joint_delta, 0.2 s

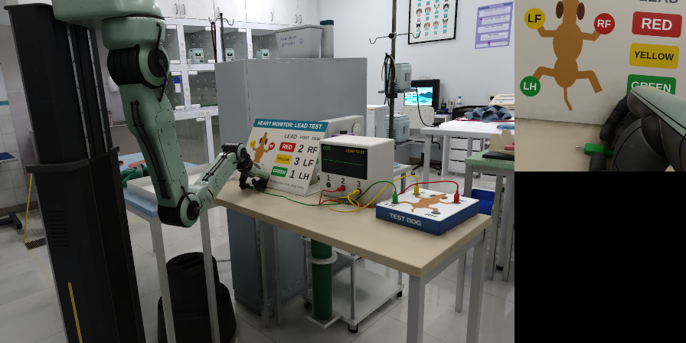R joints -68 7 107 0 -66 45, 266 563 7, -27 44 -86, 83 55 2, 9, tips 22 36 129, 23 77 131, 7 52 90, -13 49 80. Torso joints 634. Base. Camera 447 -919 436, -10 97 -24, 99 9 -6

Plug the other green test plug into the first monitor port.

R500497492500511501494t500504500i501495500m500500500r500500501 B500500500
